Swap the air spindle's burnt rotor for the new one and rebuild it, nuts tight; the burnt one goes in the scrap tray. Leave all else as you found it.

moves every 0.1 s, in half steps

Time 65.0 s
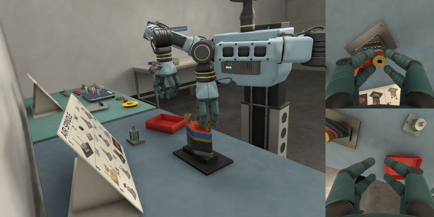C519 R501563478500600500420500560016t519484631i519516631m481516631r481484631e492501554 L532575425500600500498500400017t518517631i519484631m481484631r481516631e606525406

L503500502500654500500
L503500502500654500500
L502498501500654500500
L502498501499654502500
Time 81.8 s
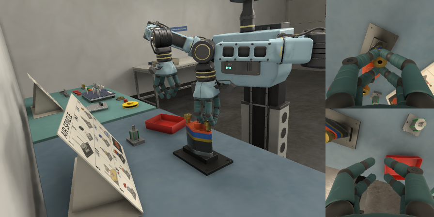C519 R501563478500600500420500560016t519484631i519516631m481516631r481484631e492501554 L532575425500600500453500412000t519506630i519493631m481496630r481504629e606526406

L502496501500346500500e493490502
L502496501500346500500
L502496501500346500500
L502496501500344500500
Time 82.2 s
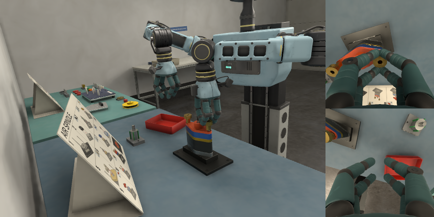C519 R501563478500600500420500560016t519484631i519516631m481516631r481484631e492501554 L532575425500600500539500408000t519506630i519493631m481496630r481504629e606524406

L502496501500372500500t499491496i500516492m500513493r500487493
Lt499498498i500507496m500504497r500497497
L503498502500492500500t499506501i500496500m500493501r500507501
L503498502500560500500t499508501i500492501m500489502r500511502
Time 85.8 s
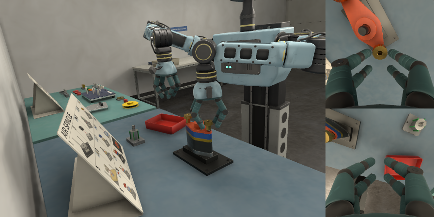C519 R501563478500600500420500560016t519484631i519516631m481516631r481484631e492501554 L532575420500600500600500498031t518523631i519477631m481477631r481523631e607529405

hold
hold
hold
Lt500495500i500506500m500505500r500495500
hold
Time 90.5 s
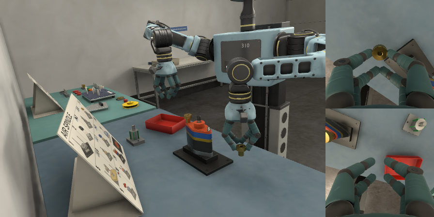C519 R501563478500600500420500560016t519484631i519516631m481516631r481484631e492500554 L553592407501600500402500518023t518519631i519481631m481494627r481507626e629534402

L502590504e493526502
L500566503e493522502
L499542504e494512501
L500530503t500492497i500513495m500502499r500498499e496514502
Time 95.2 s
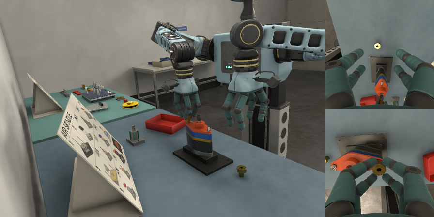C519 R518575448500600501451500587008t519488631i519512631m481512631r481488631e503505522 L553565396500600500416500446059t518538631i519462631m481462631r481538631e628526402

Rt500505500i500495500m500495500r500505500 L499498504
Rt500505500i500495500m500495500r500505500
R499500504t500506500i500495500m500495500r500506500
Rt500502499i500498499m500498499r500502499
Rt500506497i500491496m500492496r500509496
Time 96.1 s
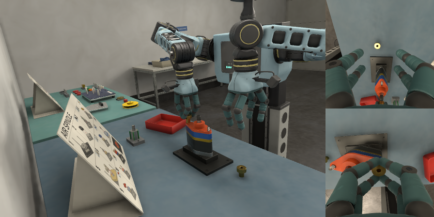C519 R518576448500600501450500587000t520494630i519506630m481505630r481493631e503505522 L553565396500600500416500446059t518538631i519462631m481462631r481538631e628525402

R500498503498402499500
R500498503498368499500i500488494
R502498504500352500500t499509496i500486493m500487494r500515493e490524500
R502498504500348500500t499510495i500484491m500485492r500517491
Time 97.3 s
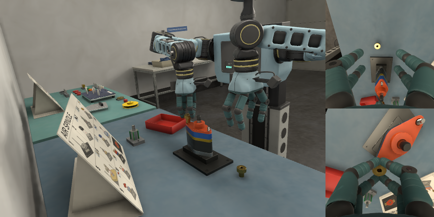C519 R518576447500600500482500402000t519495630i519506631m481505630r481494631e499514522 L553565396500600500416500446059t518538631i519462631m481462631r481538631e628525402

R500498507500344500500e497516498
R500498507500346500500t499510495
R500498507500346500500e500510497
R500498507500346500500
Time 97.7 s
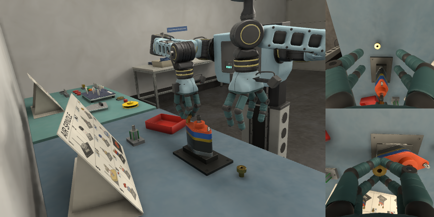C519 R518576447500600500565500424000t519495630i519506631m481505630r481494631e498517522 L553565396500600500416500446059t518538631i519462631m481462631r481538631e628525402

R500498507502344501500
R500498507502344501500e501512496
R500498507500344500500
R498498506500346500500e501508496
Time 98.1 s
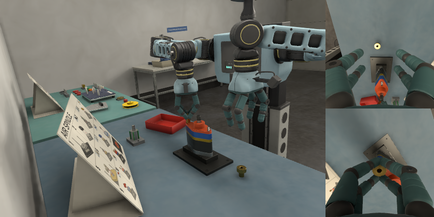C519 R518576447500600500600500493000t519495630i519506631m481505630r481494631e498519522 L553565396500600500416500446059t518538631i519462631m481462631r481538631e628525402

R498498506500346500500
R498498506500346500500
R498498506500346500500e501510496
R498498506499346502500
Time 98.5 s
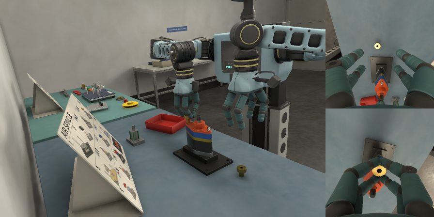C519 R518576448501600500559499581000t519495630i519506630m481505630r481494631e498521522 L553565396500600500416500446059t518538631i519462631m481462631r481538631e628525402

R499498504499354502500
R499498504499396502500t499506497i500488494m500489494r500512493e501502498
R499498504500454500500t499497500i500500498m500501499r500501498
R499498504500532500500t499491501i500508500m500509501r500493500
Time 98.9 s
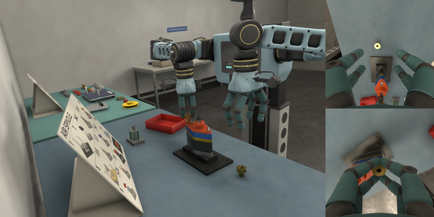C519 R518576448500600500499500600000t519494630i519506630m481505630r481492631e498521522 L553565396500600500416500446059t518538631i519462631m481462631r481538631e628526402

R499498504500594500500t499491501i500509501m500510501r500492500
R499498502500632500500t499491502i500509502m500510502r500492501e502492501
R499498502500648500500i500504501m500505501r500493501
R500498503500654500500t500499500m500501500
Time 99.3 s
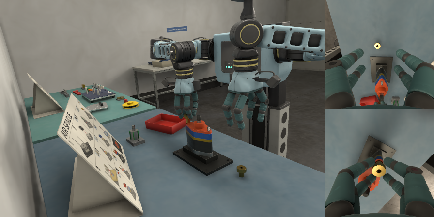C519 R518576448500600500549500587014t518484631i519515631m481515631r481485631e498520522 L553565396500600500416500446059t518538631i519462631m481462631r481538631e628525402

R500498503500654500500t500501499r500499500e503488500
R500498503500654500500r500502500
R500498503500654500500t500501500
R500498503500654500500e504490498
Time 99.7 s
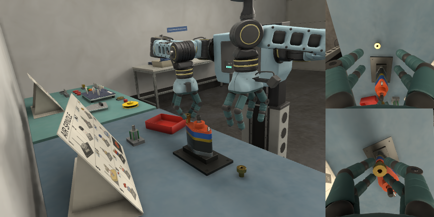C519 R518575448500600500599500517015t518485631i519515631m481515631r481484631e498519522 L553565396500600500416500446059t518538631i519462631m481462631r481538631e628525402

R500500503500654500500
R500500503500654500500e505486496
R502498504500654500500
R500498503500654500500
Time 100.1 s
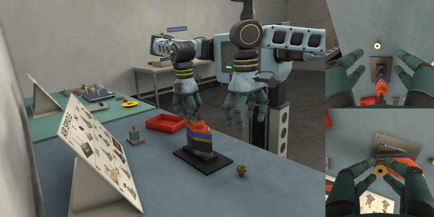C519 R518576448500600500575500434014t518485631i519515631m481515631r481485631e499516522 L553565396500600500416500446059t518538631i519462631m481462631r481538631e628525402

R499498504500654500500e505486496
R499498504500654500500
R499498504499654502500
R500498503499654502500e506484499
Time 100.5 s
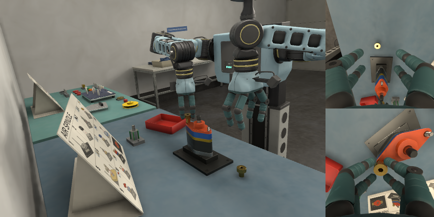C519 R518575448500600501484500401014t518485631i519515631m481515631r481485631e499514522 L553565396500600500416500446059t518538631i519462631m481462631r481538631e628525402

R500500503499654502500
R500500503498654499500e507482498
R500498503498654499500
R499498504500654500500
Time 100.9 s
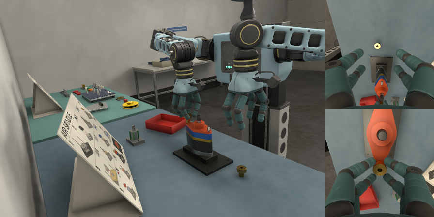C519 R518576448500600500419500441014t518485631i519515631m481515631r481485631e500511522 L553565396500600500416500446059t518538631i519462631m481462631r481538631e628525402

R502498504500654500500e508480499
R500498503499654502500
R502498504499654502500t500505500i500494500m500495500r500505500
R500498503499654502500e512478497
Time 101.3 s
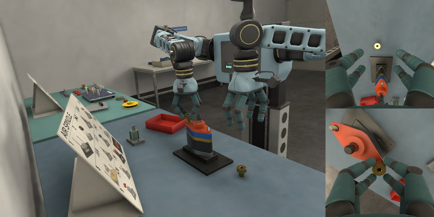C519 R518575448500600500403500526014t518485631i519515631m481515631r481485631e501508522 L553565396500600500416500446059t518538631i519462631m481462631r481538631e628525402

R500500503500646500500t500505500r500505500
R499498504500604500500t500500499i500494500m500495500r500505500
R499498504500558500500i500499500m500495500r500505500
Ri500501500m500495500r500499500
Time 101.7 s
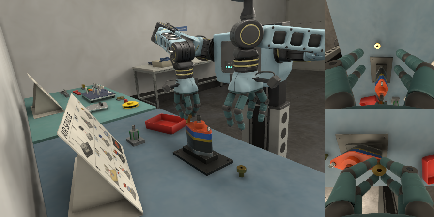C519 R518575448500600500449500586004t518488631i519508631m481509631r481491631e503505522 L553565396500600500416500446059t518538631i519462631m481462631r481538631e628525402

Rt500503500i500496499m500497499r500503499
Rt500507497i500489495m500491495r500510495
R500500503t500510496i500485493m500488493r500515493
Rt500509496i500485493m500488494
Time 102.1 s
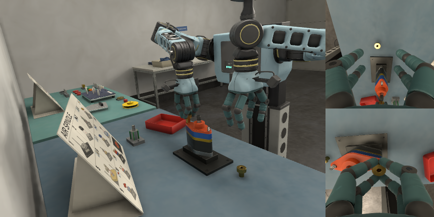C519 R518576448500600500451500587000t519491630i519506630m481506630r481493631e503505522 L553565396500600500416500446059t518538631i519462631m481462631r481538631e628525402

R500498503500472500500r500514493
R500498503500424500500t500507497m500488494r500514493e496512499
R500498503500382500500t500507497r500515493
R502498504500358500500t500508497i500485493m500487493r500516492e492520501
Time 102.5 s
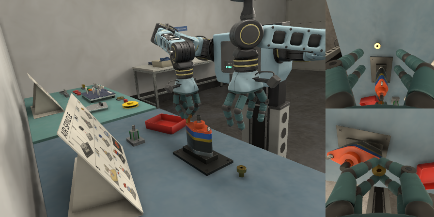C519 R518576448500600500425500566000t519492629i519505630m481505630r481493631e502507522 L553565396500600500416500446059t518538631i519462631m481462631r481538631e628525402

R502498504498350499500t500509496i500484491m500485492r500518491
R502498504500346500500t499509496i500482490m500484491r500519490e492520501
R501498506500346500500t499509496
R501498506500344500500
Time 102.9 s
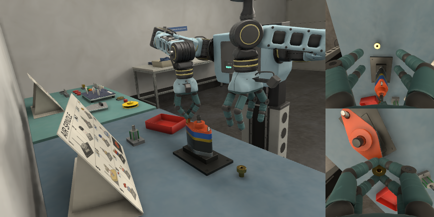C519 R517576448500600500401500485000t519493629i519505630m481505630r481494631e500510522 L553565396500600500416500446059t518538631i519462631m481462631r481538631e628525402

R501498506500344500500e494520498
R501498506501344498500
R502498507500346500500
R501498506500346500500e497516498
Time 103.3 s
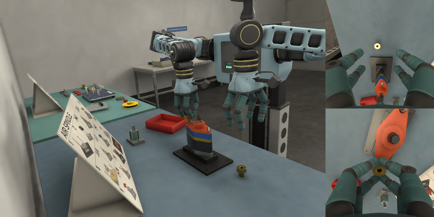C519 R518575447500600500441500419000t519493629i519505630m481505630r481494630e499513522 L553565396500600500416500446059t518538631i519462631m481462631r481538631e628525402

R500498507500346500500
R500498507502344501500
R500498507502344501500e499514494
R500498507500344500500
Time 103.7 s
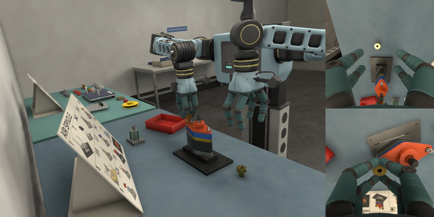C519 R518575447500600500537500407000t519493629i519505630m481506630r481494630e498516522 L553565396500600500416500446059t518538631i519462631m481462631r481538631e628525402

R500498507500346500500
R500498507500346500500e498512499
R500498507502346501500
R500498507502346501500
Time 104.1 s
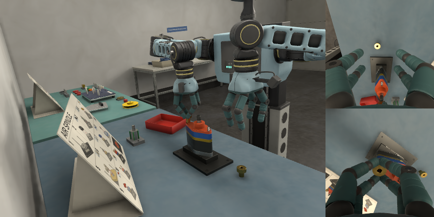C519 R518575447500600499592500460000t519493629i519505630m481506630r481494630e498518522 L553565396500600500416500446059t518538631i519462631m481462631r481538631e628525402

R498498506502346501500e502510494
R498498506500344500500
R498498506500344500500
R498498506500344500500e500506500
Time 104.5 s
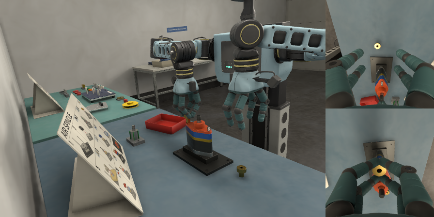C519 R518575448500600500588500547000t519493629i519505630m481506630r481494630e498520522 L553565396500600500416500446059t518538631i519462631m481462631r481538631e628525402

R498498506500346500500
R499498504499346502500
R499498504499374502500t500507497i500485492m500486493r500516492
R499498504500424500500t500501499i500494496m500495497r500506496
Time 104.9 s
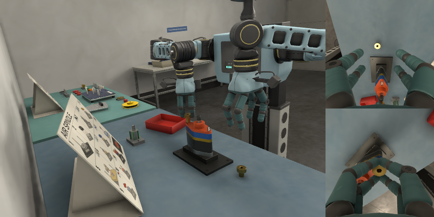C519 R518575448500600500511500599000t519493629i519505630m481506630r481494631e498521522 L553565396500600500416500446059t518538631i519462631m481462631r481538631e628525402

R499498504500494500500t500495501i500506500m500505500r500495500e502496497
R499498504500564500500t499493502i500510501m500509501r500492500e502490501
R499498504499616502500t499493502i500510502m500510502r500492501
R499498504500642500500t499494501i500509501m500508501r500492501
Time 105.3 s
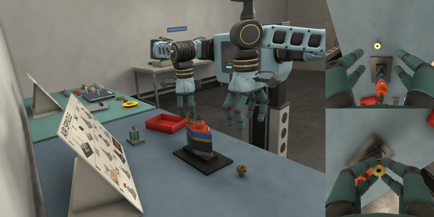C519 R518575448500600500529500596010t519486631i519512631m481512631r481487631e498521522 L553565396500600500416500446059t518538631i519462631m481462631r481538631e628526402

R499498502500652500500t500498500i500503500m500503500e503492500
R500498503500654500500
R500498503500654500500t500501500i500499500m500499500r500501500
R502500504500654500500t500501500e503488500
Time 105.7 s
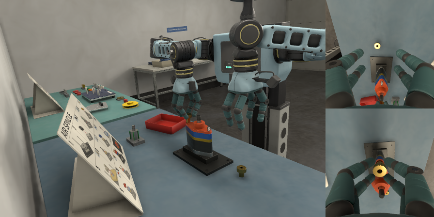C519 R518575448500600500592500539015t518484631i519516631m481515631r481483631e498519522 L553565396500600500416500446059t518538631i519462631m481462631r481538631e628526402

R500500503500654500500r500502500
R500498503500654500500
R500498503500654500500e504488498
R500498503500654500500
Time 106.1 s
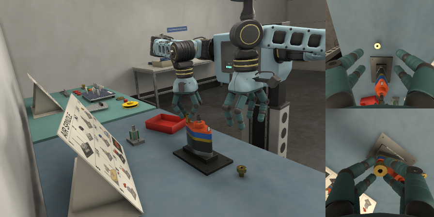C519 R518575448500600500588500452014t518485631i519515631m481515631r481485631e498517522 L553565396500600500416500446059t518538631i519462631m481462631r481538631e628525402

R500498503500654500500
R500498503499654502500e505488496
R500500503499654502500
R500500503497654500500e504484501
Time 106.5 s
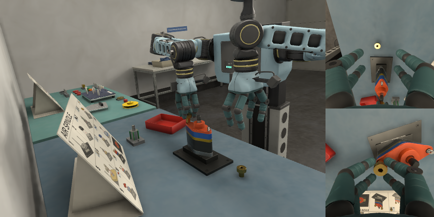C519 R518575448500600500529501404014t518485631i519515631m481515631r481485631e499515522 L553565396500600500416500446059t518538631i519462631m481462631r481538631e628525402

R499500504498654499500
R499498504498654499500e506482499
R499498504500654500500
R500498503500654500500
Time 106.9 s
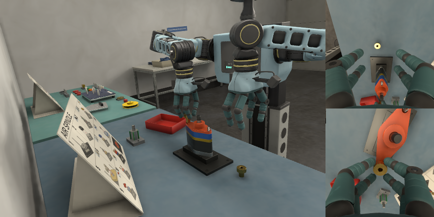C519 R518575448500600500435500424014t518485631i519515631m481515631r481485631e500512522 L553565396500600500416500446059t518538631i519462631m481462631r481538631e628526402

R500498503500654500500e507484498
R500498503500654500500
R500498503499652502500e508480499
R502498504499652502500
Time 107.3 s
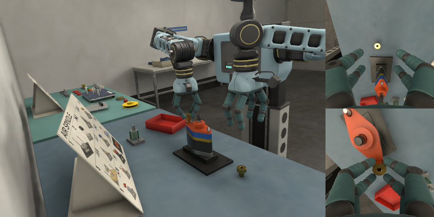C519 R517575448500600500400500503014t518485631i519515631m481515631r481485631e501509522 L553565396500600500416500446059t518538631i519462631m481462631r481538631e628525402

R502498504499654502500t500505500i500495500m500495500r500506500e511478498
R500498503500654500500
R500500503500628500500t500505500i500495500m500495500r500506500
R499498504500580500500t500500499i500494500m500495500r500506500
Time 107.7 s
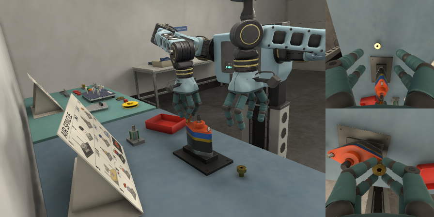C519 R518575448500600500437500578006t518489632i519511631m481510631r481490631e502506522 L553565396500600500416500446059t518538631i519462631m481462631r481538631e628526402

R499500504i500495500m500495500r500506500
Rt500499500i500501500m500495500
Rt500504499i500496498m500496498r500505497
Rt500509497i500488494m500490494r500512493
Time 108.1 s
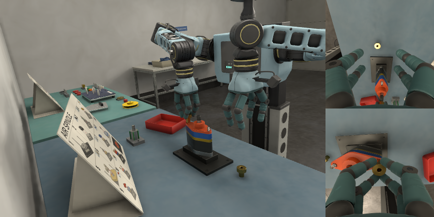C519 R518575448500600500450500587005t518487631i519509631m481507632r481492632e502506522 L553565396500600500416500446059t518538631i519462631m481462631r481538631e628526402

R499500504500492500500t500513494i500482490m500483490r500519489e503496500
R499498504500450500500t500512494i500481490m500483490r500520489e499502502
R500496503500402500500t500508497i500485493m500486493r500516492
R500496503500368500500t500506498i500488494m500491496r500512494
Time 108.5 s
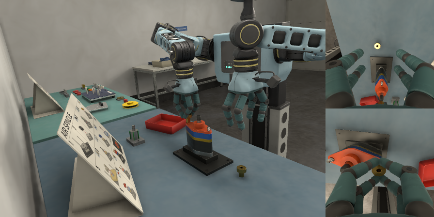C519 R518575448500600501431500573000t519492629i519506630m481503629r481496630e502506522 L553565396500600500416500446059t518538631i519462631m481462631r481538631e628525402

R500496503498352499500t499508497i500486493m500490495r500514493e490522500
R502496504498348499500t499509496i500484491m500487493r500516491
R502496504498346499500t499510495i500482490r500517490
R502496504500344500500m500486492e493522500
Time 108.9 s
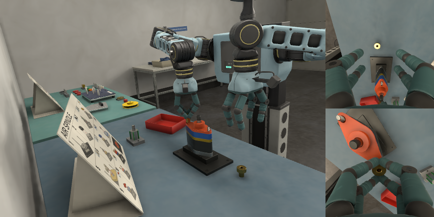C519 R517575448500600500400500506000t519493630i519506630m481503629r481496630e500510522 L553565396500600500416500446059t518538631i519462631m481462631r481538631e628525402

R502496504500344500500i500482491
R501496506500344500500e497516498
R502496507500346500500
R502496507500346500500
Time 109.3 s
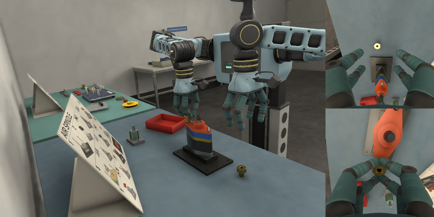C519 R517575447500600500442500419000t519493629i519506631m481504629r481496630e499513522 L553565396500600500416500446059t518538631i519462631m481462631r481538631e628526402

R502496507500346500500e497516498
R502498507500344500500
R501496506500344500500e498510499
R500496507502344501500
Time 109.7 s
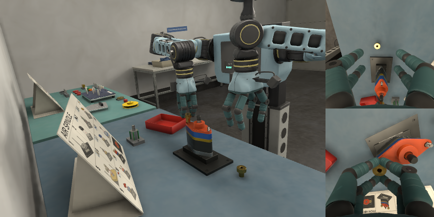C519 R518575447500600499527499404000t519493629i519506631m481504629r481497630e498516523 L553565396500600500416500446059t518538631i519462631m481462631r481538631e628525402

R500496507502346501500
R500496507502346501500e500512497
R500496507500346500500
R500496507500344500500
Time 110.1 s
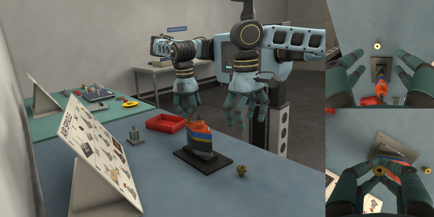C519 R518575447500600500592500461000t519493629i519506631m481504629r481497630e498518522 L553565396500600500416500446059t518538631i519462631m481462631r481538631e628525402

R500498507500344500500e501510496
R500496507502346501500
R500496507500346500500
R498496506500346500500e501510496
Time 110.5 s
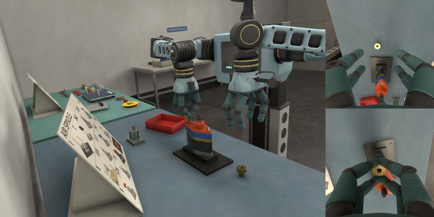C519 R518575448500600500593500538000t519493629i519506630m481503629r481497630e498520522 L553565396500600500416500446059t518538631i519462631m481462631r481538631e628526402

R498496506499346502500
R498496506499344502500e500502500
R496496505499354502500t499509496r500516491
R498496503500398500500t499505497i500489493m500492495r500510494
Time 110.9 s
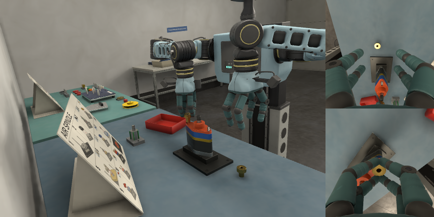C519 R518575448500600500518500598000t519493629i519505630m481503629r481496630e498521522 L553565396500600500416500446059t518538631i519462631m481462631r481538631e628525402

R498498503500456500500t499498500i500500498m500503500r500499499
R498498503500532500500t499493502i500508501m500511502r500490501
R499496504500592500500t499493502i500509501m500512502r500489501e502494497
R498496503499632502500t500493502i500510502m500512503r500488502
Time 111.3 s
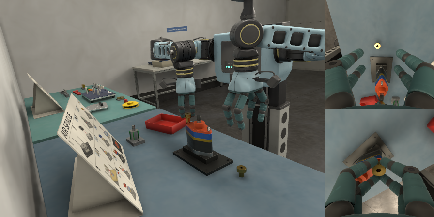C519 R518575448500600500518500598007t519487631i519511631m481510630r481491630e498521522 L553565396500600500416500446059t518538631i519462631m481462631r481538631e628525402

R498498503499650502500t500495501i500506501m500506501r500490501
R499500502500654500500t500499500i500501500m500502500r500493501e503490500
R500500503500654500500t500501500m500499500r500499500
R502498504500654500500r500503500
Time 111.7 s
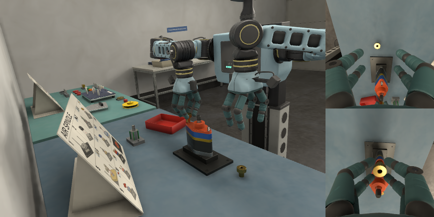C519 R517575448500600500581500559016t519484632i519516631m481516631r481482631e498519522 L553565396500600500416500446059t518538631i519462631m481462631r481538631e628525402

R502498504500654500500e503490500
R502500504500654500500
R500500503500654500500e505486496
R500498503500654500500
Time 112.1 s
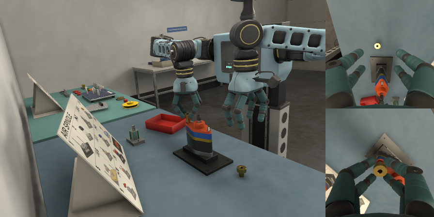C519 R518575448500600500593500463014t519485632i519515631m481515631r481485631e498518522 L553565396500600500416500446059t518538631i519462631m481462631r481538631e628525402

R500498503500654500500
R500498503499654502500e504490498
R500498503499654502500
R500498503497654500500e503484502
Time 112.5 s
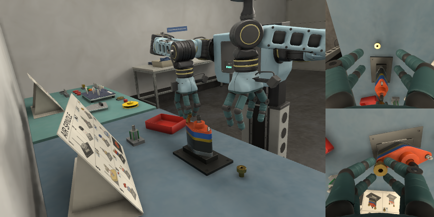C519 R518575448500600501530501405014t519485632i519515631m481515631r481485631e499516522 L553565396500600500416500446059t518538631i519462631m481462631r481538631e628525402

R500498503498654499500
R499498504498654499500e506480499
R499498504500654500500
R499500504500654500500
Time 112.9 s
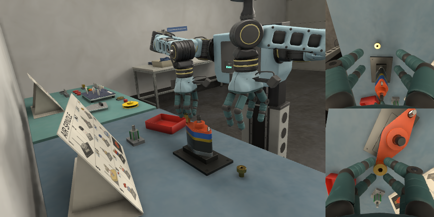C519 R518575448500600500444500417014t519485632i519515631m481515631r481485631e499513522 L553565396500600500416500446059t518538631i519462631m481462631r481538631e628525402

R500498503500654500500e507484498
R500498503499656502500
R500498503499656502500
R500498503499654502500e508482499
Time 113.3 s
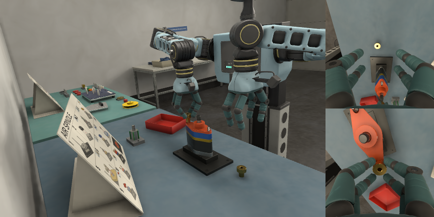C519 R518575448500600500400500492014t519485632i519515631m481515631r481485631e500510522 L553565396500600500416500446059t518538631i519462631m481462631r481538631e628525402

R500500503500654500500t500506500i500495500m500494500r500505500
R500498503500654500500e511478498
R500498503500646500500t500506500i500495500m500494500r500505500
R499498504499604502500t500500499i500495500m500494500r500505500
